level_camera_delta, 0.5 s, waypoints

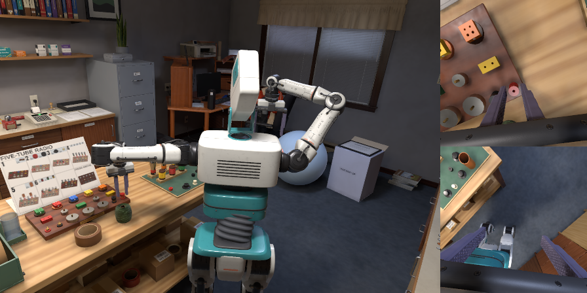R 268 478 1415, 0 100 0, 100 0 -5, 128. L -470 826 1331, 0 100 0, 85 0 53, 33. Base. Camera 884, 2 37 93, 100 -5 0

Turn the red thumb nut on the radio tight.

R500500500 L501500500500376500500 B500500500
